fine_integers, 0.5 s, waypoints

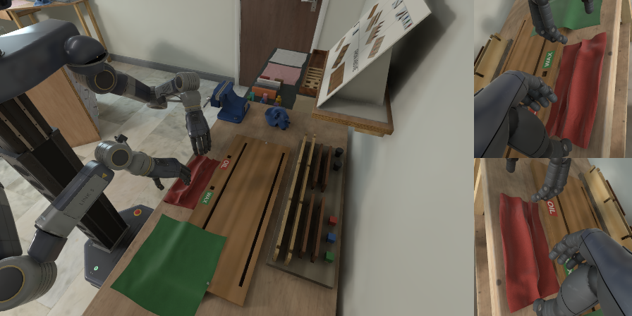R 416 57 93, 2 0 -100, 61 79 1, 60, tips 15 9 125, 21 84 125, 4 85 125, -13 84 122, -28 86 109. L 410 239 90, 0 0 -100, -61 79 0, 56, tips 15 -12 125, 21 -83 125, 4 -84 126, -13 -84 122, -28 -87 109. Base. Camera 774 -307 720, -23 64 -74, 94 35 1
41604,5706,9267,10149,29589,124,6023,1533,931,12457,2115,8404,12545,398,8503,12509,-1281,8439,12155,-2769,8592,10932,41036,23906,9025,-10163,29718,-2,5615,1517,-1193,12470,2086,-8253,12537,384,-8363,12559,-1260,-8445,12192,-2771,-8656,10928,0,0,0

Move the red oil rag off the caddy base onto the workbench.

40170,5952,9015,4576,31033,43,5411,1441,1201,12460,2107,8164,12544,399,8172,12532,-1281,8232,12155,-2768,8422,10937,40028,23569,8848,-4523,31109,-5,5617,1521,-1214,12499,2085,-8138,12538,385,-8218,12561,-1257,-8247,12193,-2769,-8434,10933,10,-4,-1
